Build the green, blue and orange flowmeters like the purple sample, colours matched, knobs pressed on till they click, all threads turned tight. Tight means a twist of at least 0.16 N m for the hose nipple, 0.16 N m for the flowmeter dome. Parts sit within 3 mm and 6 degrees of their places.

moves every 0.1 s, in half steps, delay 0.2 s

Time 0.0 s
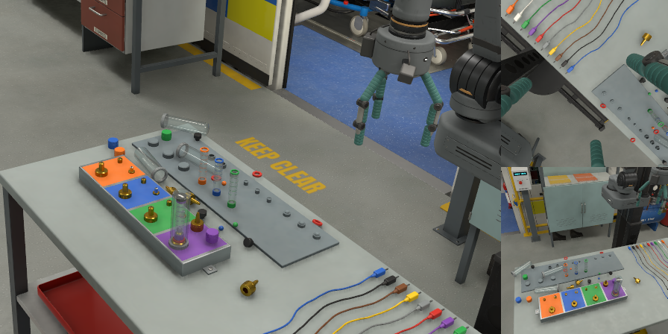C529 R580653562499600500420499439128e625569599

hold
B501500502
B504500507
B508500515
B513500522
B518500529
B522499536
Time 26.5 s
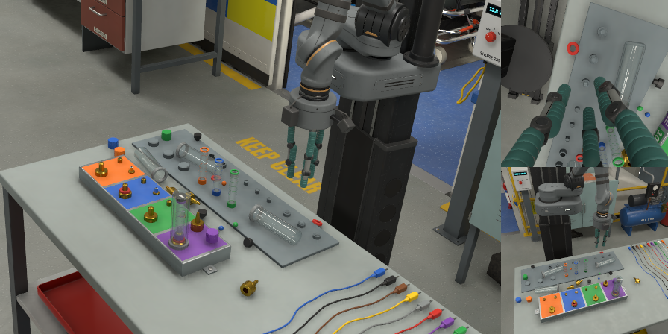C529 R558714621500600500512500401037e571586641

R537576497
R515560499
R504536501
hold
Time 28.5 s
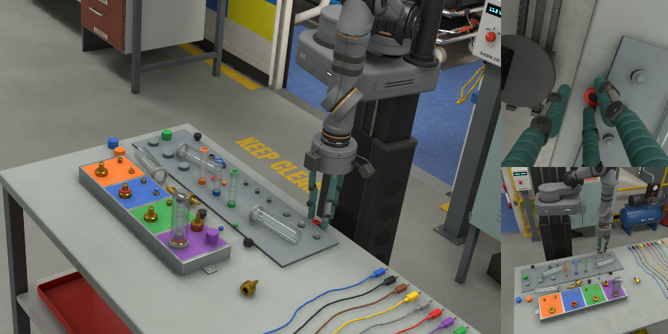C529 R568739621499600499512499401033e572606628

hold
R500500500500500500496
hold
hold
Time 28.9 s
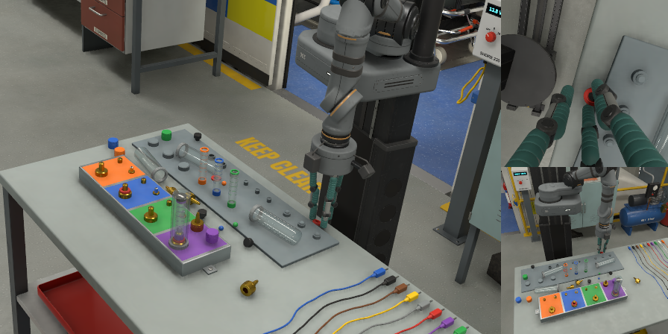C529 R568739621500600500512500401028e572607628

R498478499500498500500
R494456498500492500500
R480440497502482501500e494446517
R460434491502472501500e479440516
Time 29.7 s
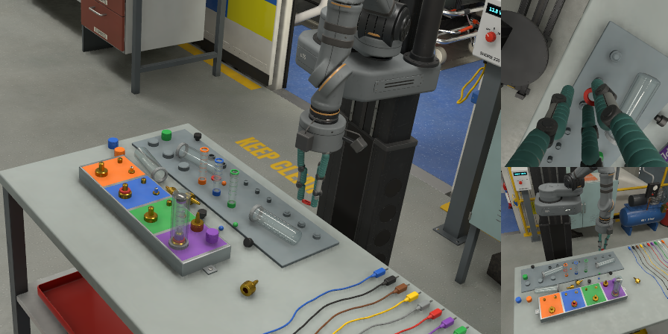C529 R554723618500600500541500409028e563593633

R393492479503454503500
R392492481509454505500
R390492480514454508500
R390492480515454510500
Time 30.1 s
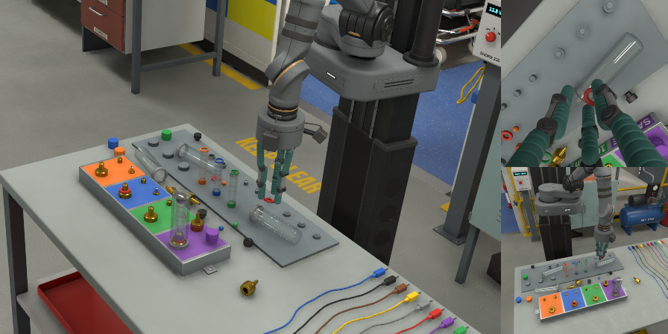C529 R530721613498600504570504428028e548595633

R392492481515456510500
R392492481516456508500
R392492481519456507500
R392492481519456505500
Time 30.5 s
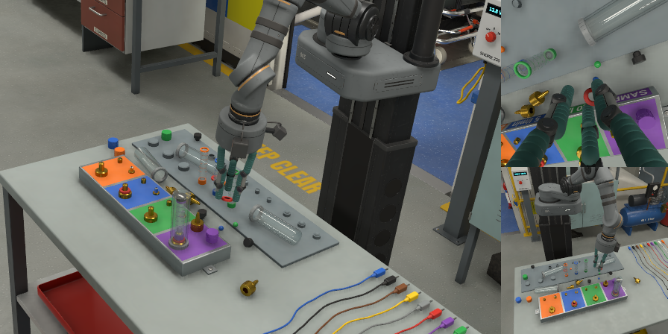C529 R506719608489598514589516458028e537602629

R392492481520456503500
R392492481521456501500
R403494480519460501500
R416498483515466499500
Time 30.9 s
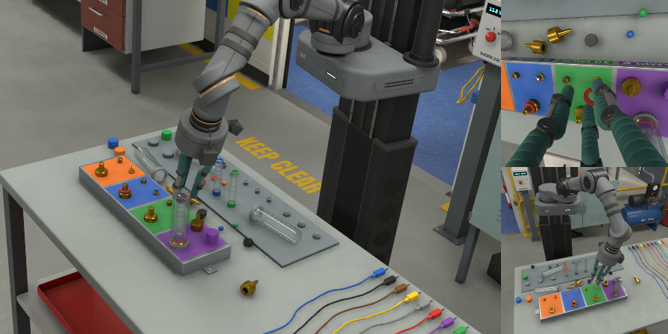C529 R482717604481595525597522493028e525615626

R447510488509476499500
R473520492503484499500
R491514495500490500500
R499504497
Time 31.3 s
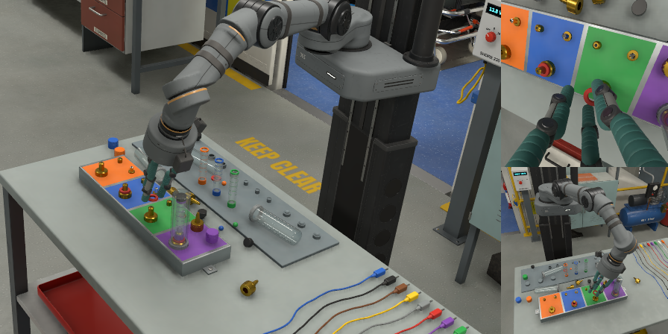C529 R470719602477593529597520513028e519629625

hold
R500500500
R500502500
R501510498503500497500
R501518496504500495500
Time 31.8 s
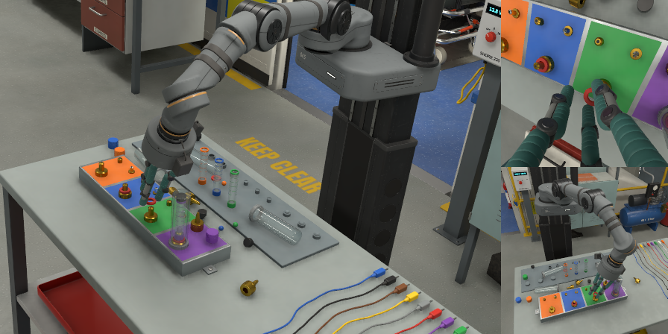C529 R469719601476593528597520515028e519629625

R501524496
R501526498501500498500
R500524500
R500522500
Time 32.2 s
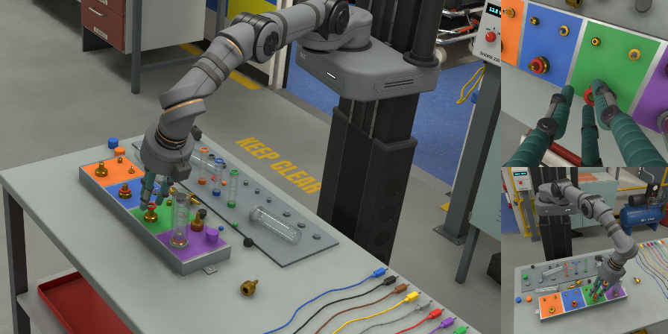C529 R470724601478593531597518515028e518638624

R501514498
hold
hold
hold
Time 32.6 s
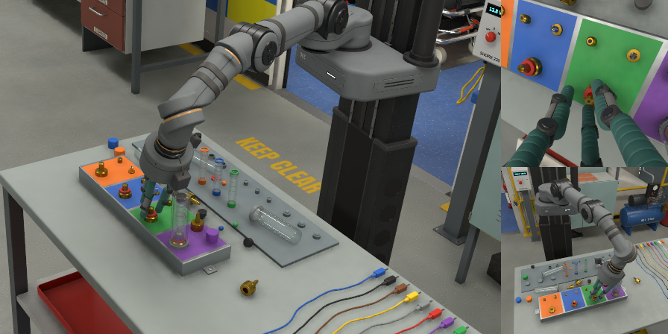C529 R470727601478593531597518515028e518640624

R500500500500500500513
hold
hold
hold
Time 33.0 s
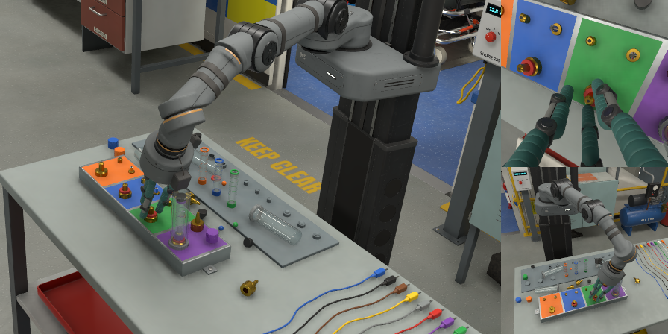C529 R470727601478593530597518515036e518640624

hold
hold
R500490500
R502472501
R509454504497500497494e507438503
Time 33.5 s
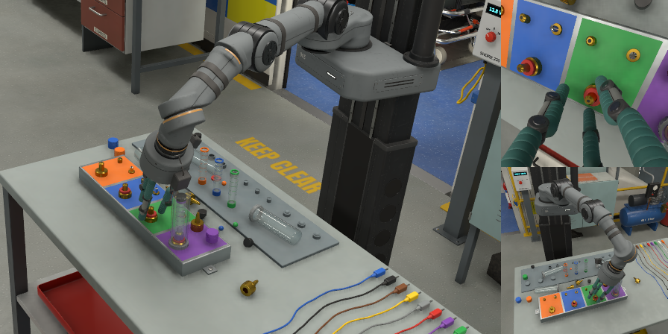C529 R470727601478593530597518515041e518639624

R523442513490500492500e515400512
R542444524485500490500e521376525
R563462537480502486500e529380541
R578480549477502483500e532394551
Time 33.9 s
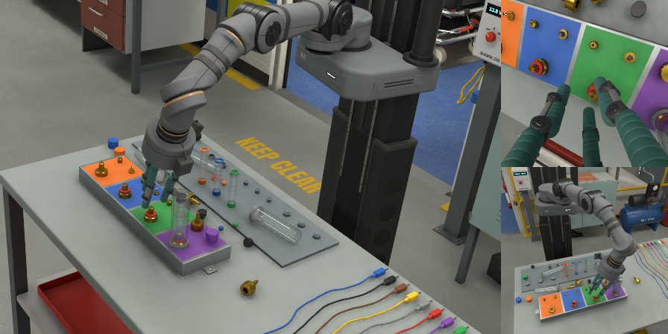C529 R473717603482595525598515515035e521619627

R585490553475500480500e523408558
R590494555477500481500
R588498557484502485500
R588498557489500489500
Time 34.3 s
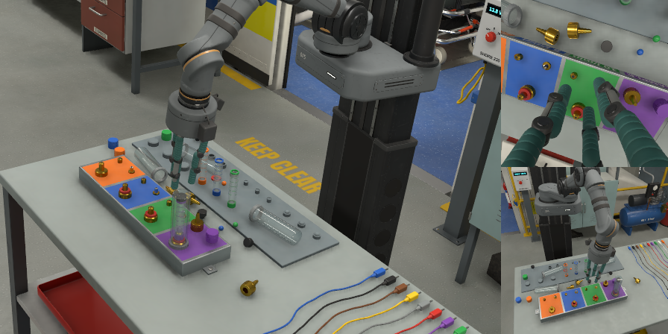C529 R490712613494600507599506513035e527597640

R588496555
R577496551501500496500
R556498538
R534500523
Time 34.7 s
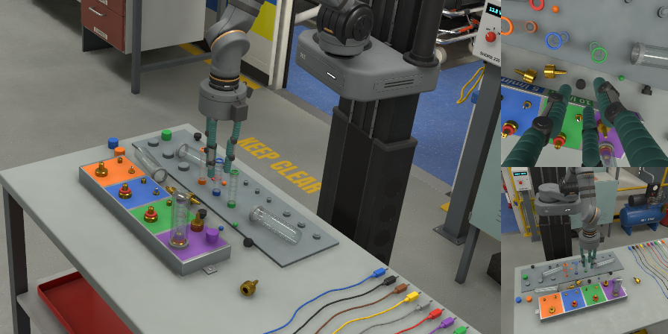C529 R509711625499600499599502513035e536587647

R515502510
hold
hold
hold
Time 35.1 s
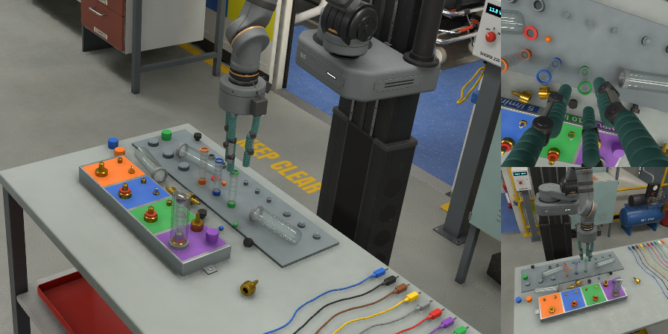C529 R515711630499600500599501512035e538586648

R500512500
R499526502
R500536500
R500540500
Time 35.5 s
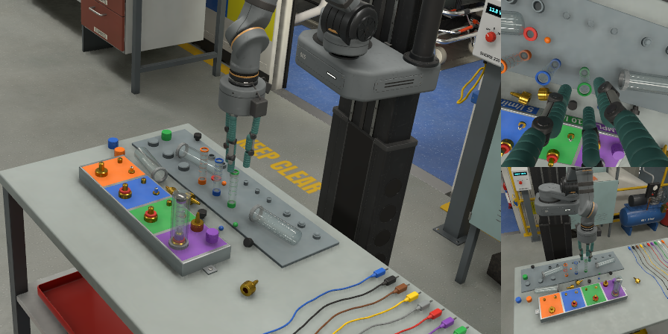C529 R515713630500600500599500512035e536588647

R500536500
R500526500
R500516500
R500508500
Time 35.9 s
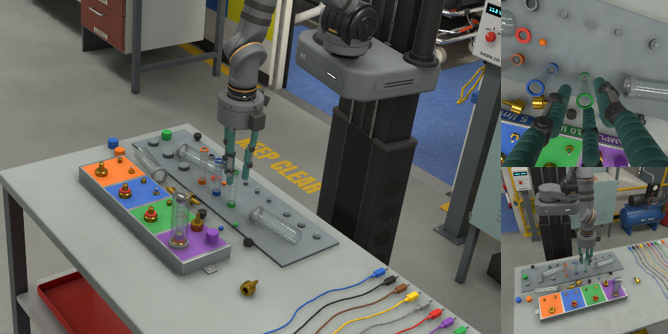C529 R515721630500600500599500512035e532593644

hold
hold
R500500500500500500481
hold
hold
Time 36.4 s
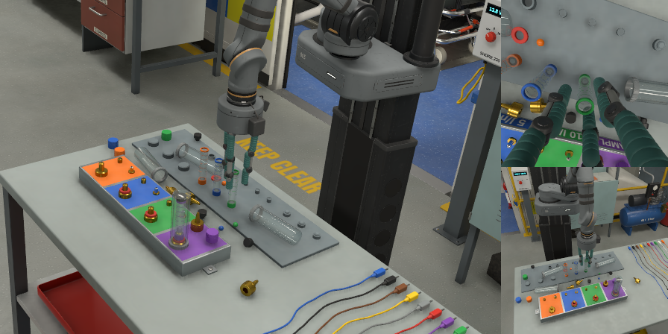C529 R515723630500600500599500512035e532594643

hold
hold
hold
hold
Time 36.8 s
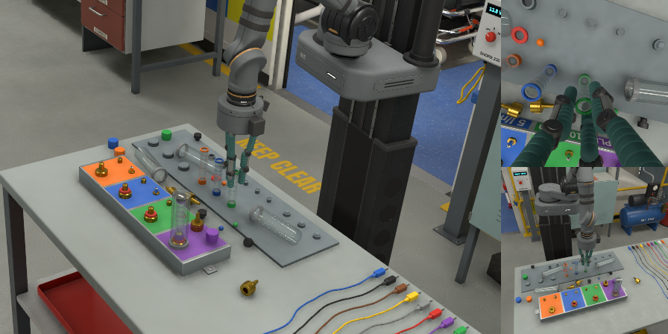C529 R515723630500600500599500512019e532594643

R500500500500500500496
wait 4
R500482500
R498464499
R489458494
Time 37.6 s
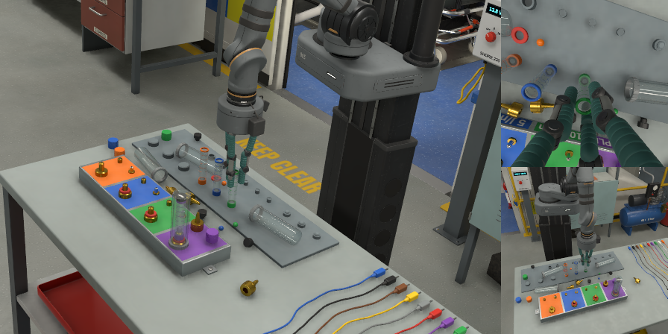C529 R515721630500600500599500512019e532593644

R476462484
R452470469
R433478456
R423480449
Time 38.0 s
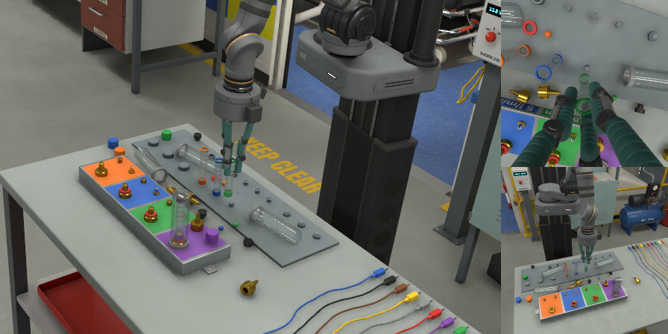C529 R509713626500600500599500512019e533589646

R419478448
R417476447
R419476448
R419476448
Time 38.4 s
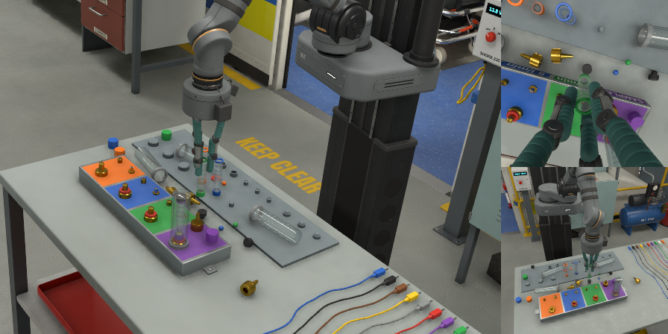C529 R492708614500600501599499512019e525595643

R419478448
R430482454
R443490464
R464504476497500503500
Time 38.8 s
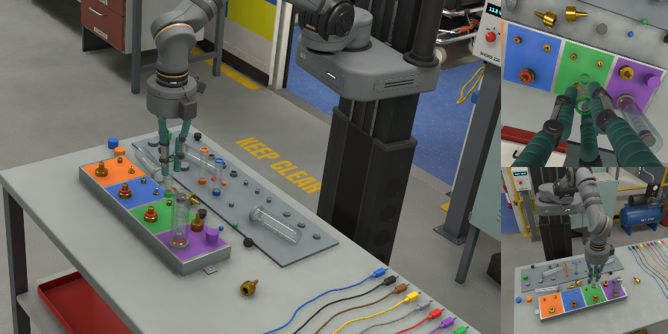C529 R476703604501600501599499512019e514605640

R483518487
R494514493
R499504497497500501500
R500500500
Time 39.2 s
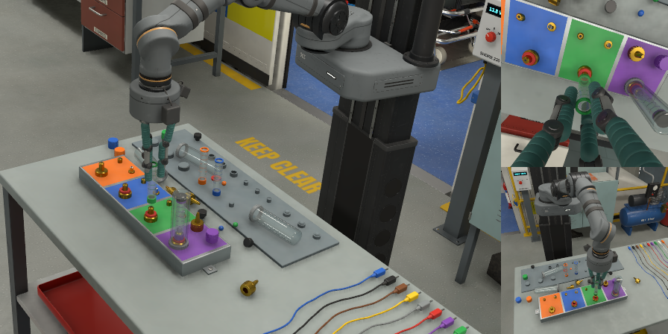C529 R471705600500600500599500512019e511611638

hold
hold
R500508500
R502516501
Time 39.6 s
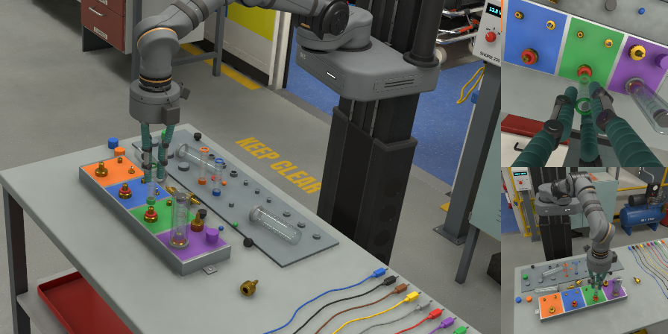C529 R471705600499600499599501512019e511610639

R502522501
R500522500
R500522500
R500518500
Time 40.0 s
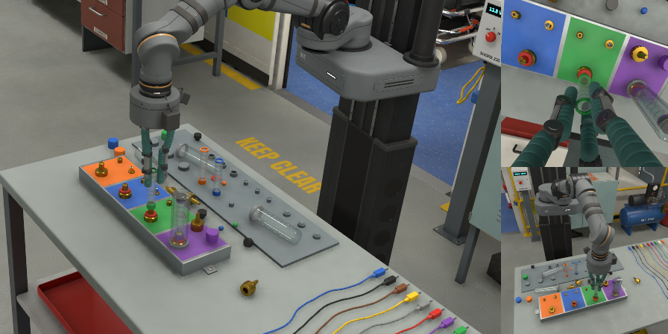C529 R471709600499600499599501512019e510612638

R500510500
hold
hold
R500504500501500498510
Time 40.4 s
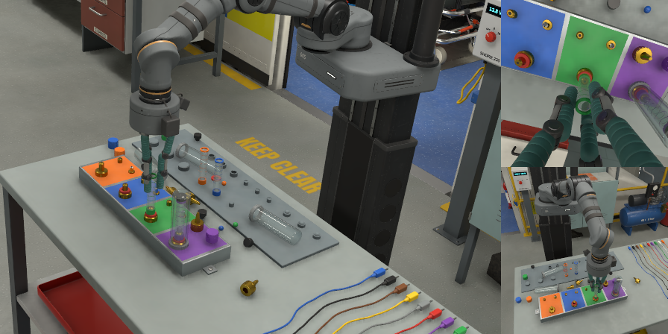C529 R471711600499600499599501512019e510614638

hold
hold
hold
R500488500
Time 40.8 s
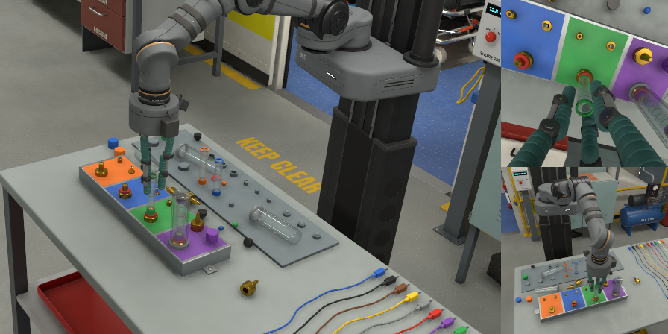C529 R471712600500600499599500512029e510614638

R500470500
R501450503502500501500
R504434506
R512442513500500500506e522462510
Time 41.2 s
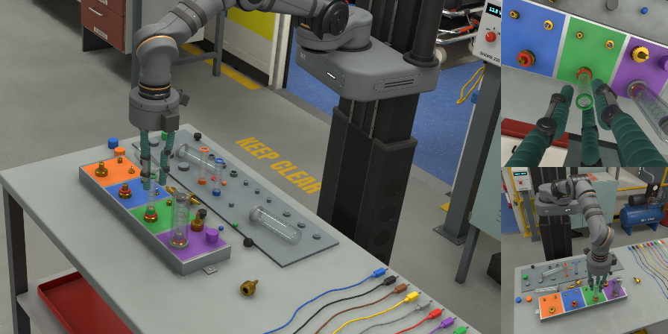C529 R471706600500600500599500512029e511611638

R525466529
R542494546
R554514561
R563524571
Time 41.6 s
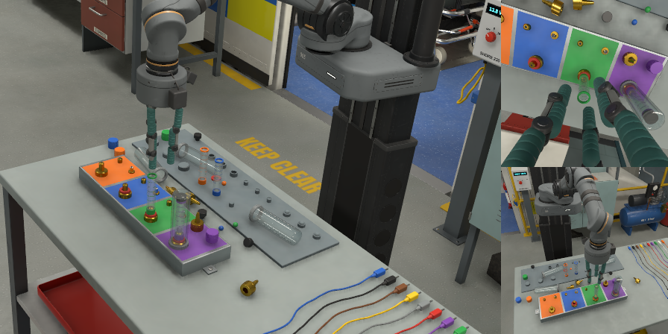C529 R476698606499600499599501512035e517600642

R566528574
R568528575
R566528574
R566528574
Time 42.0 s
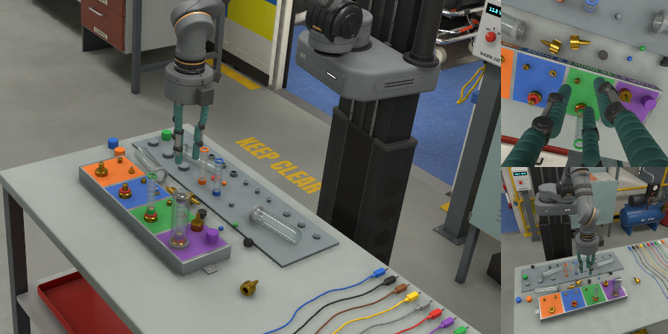C529 R490704623499600499599501512035e525590649

R564528573
R554522561
R539516543
R522510526
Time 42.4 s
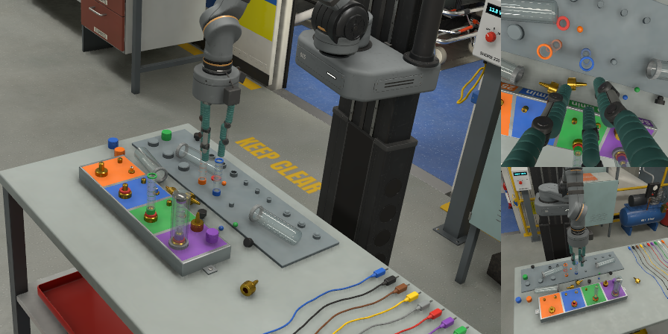C529 R503709638499600499599501512035e530585655

R508504512
hold
hold
hold
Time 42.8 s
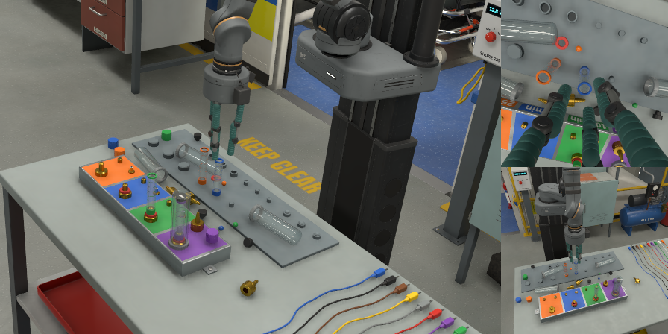C529 R506711642499600499599501512035e530585656

R500514500
R500526500
R500536500
R500540500
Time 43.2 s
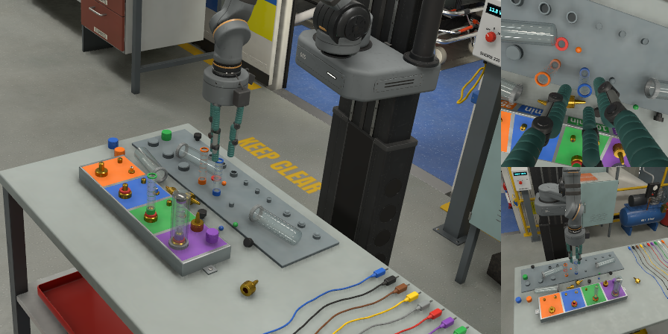C529 R506714642500600500599500512035e528587655

R500536500
R500528500500500500500
R500516500
R500508500
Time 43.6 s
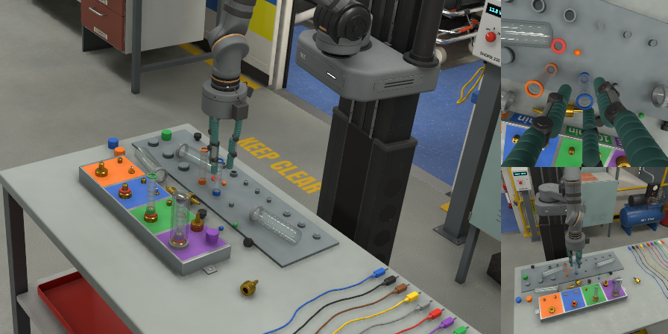C529 R506722642500600500599500512035e523592652

hold
hold
R500498500500500500481
hold
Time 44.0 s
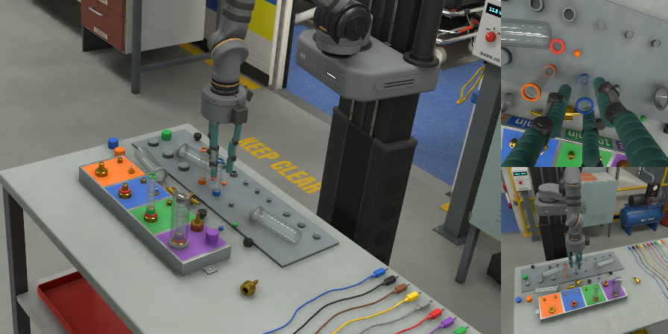C529 R506723642500600500599500512035e523593652

hold
hold
hold
hold
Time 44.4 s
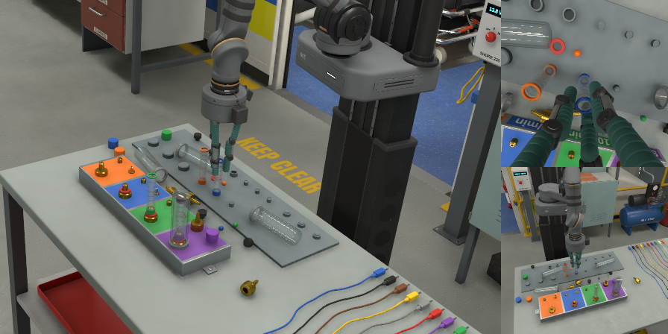C529 R506722642500600500599500512019e523593652

R500502500500500500496
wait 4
R500482500
R498464499
R488460498
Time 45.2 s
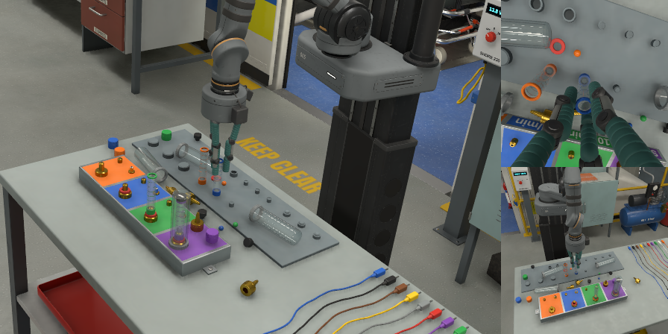C529 R506722642500600500599500512019e524592652

R471464491
R444470479
R420476470
R409480468
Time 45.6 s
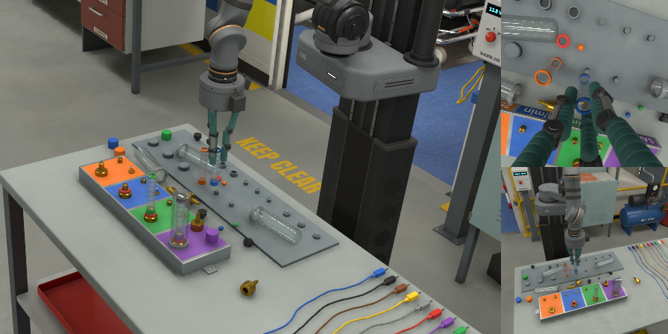C529 R501713640500600500599500512019e525588654

R406480467
R406478465
R406476465
R406476465
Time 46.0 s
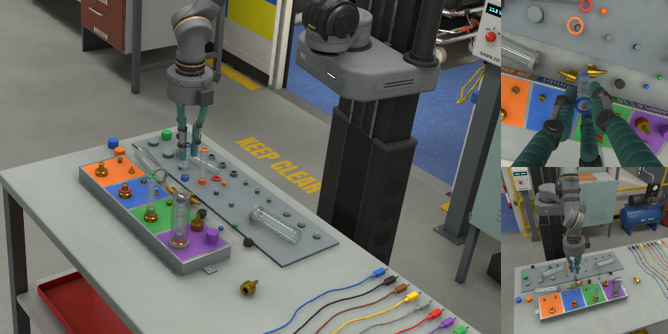C529 R481708633501600501599499512019e515593653

R408478465
R420484470
R435490475
R459504484
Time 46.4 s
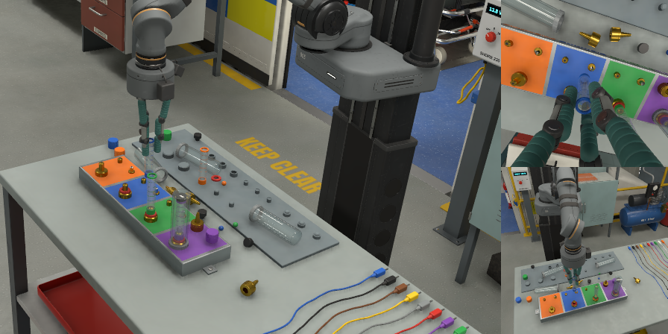C529 R462703625501600501599499512019e504603652

R479516492
R491514495
hold
R500500500499500502500
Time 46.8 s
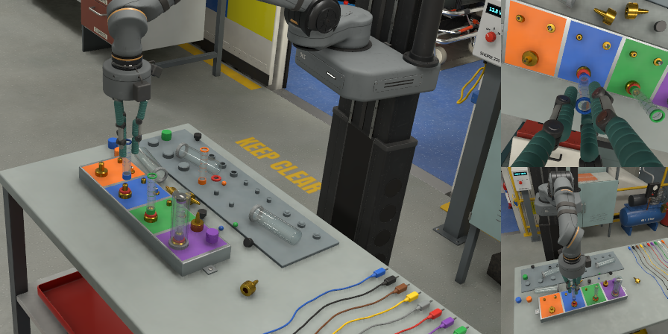C529 R454705622500600500599500512019e499609652

hold
hold
R500508500
R499518502
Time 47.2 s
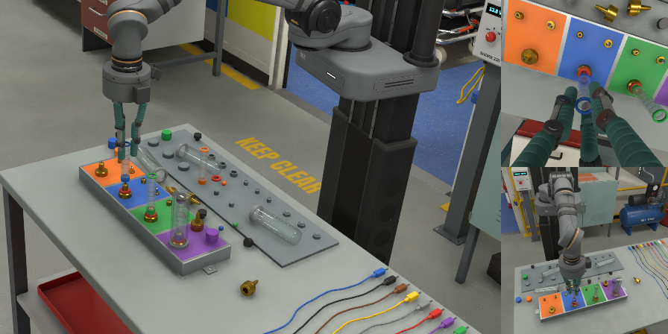C529 R454705622499600500599501512019e500609652

R499522502
R500522500
R500522500
R500518500e502514494
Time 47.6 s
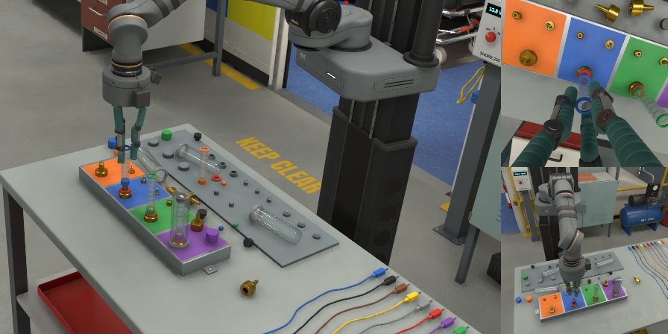C529 R454709622500600500599500512019e499611651

R500510500
hold
R500506500
hold
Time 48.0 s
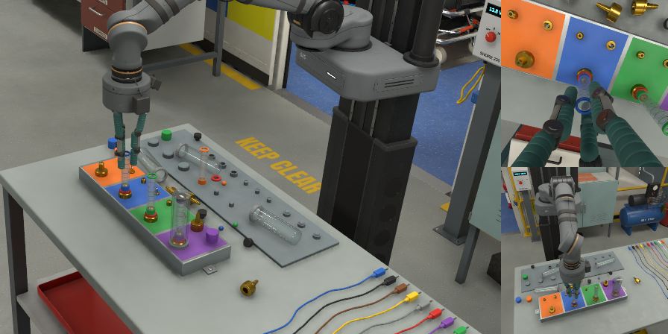C529 R454711622499600500599501512019e499612651

R500506500500500500510
hold
hold
hold
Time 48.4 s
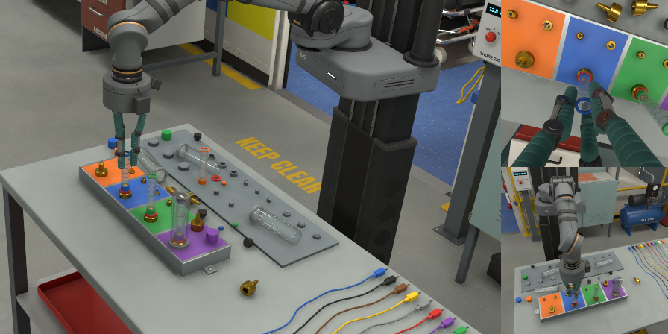C529 R454712622499600500599501512023e499613651

R500494500
R501478498
R501458498
R504440500501500498500
